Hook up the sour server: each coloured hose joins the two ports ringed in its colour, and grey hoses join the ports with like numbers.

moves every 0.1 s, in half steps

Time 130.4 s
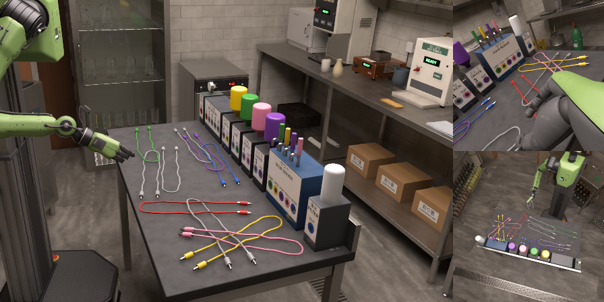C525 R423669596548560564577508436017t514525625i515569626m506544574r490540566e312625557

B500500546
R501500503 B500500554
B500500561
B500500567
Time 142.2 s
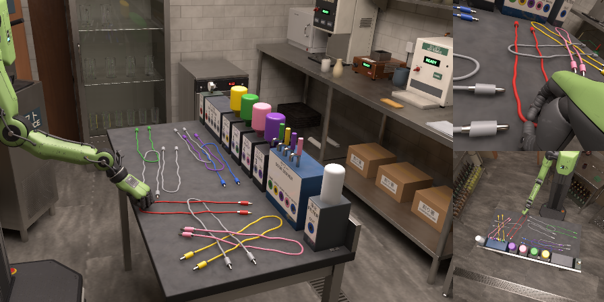C525 R435715583507598519593500464000t518536606i519553608m506544572r490540564e340642572

R498506499m500500497r500500497
Rm500500497r500500497
Rm500500497
Rm500500497r500500497
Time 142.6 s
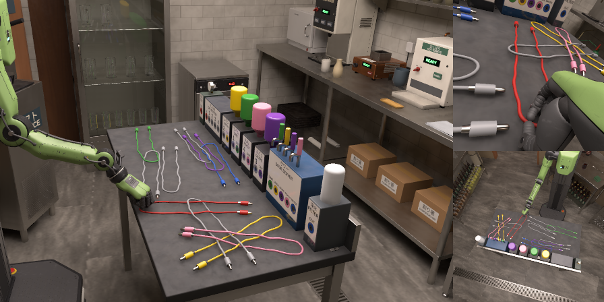C525 R435715583507598519593500464000t518536606i519553608m506544569r490540561e340642572

Rm500500497r500500497
Rm500500497r500501498
R500500500500500500500r500501498
R498496499m500501498r500501499
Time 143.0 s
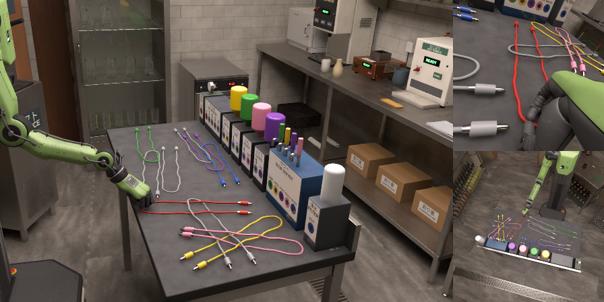C525 R435715583507598519593500464000t518536606i519553608m506544565r490541558e340642572

R498492499499500502500r500501499
R497484501t500503499i501497498m500501500r500501500
R497474501m500500502r500500501
R498466499498500499500r500499502
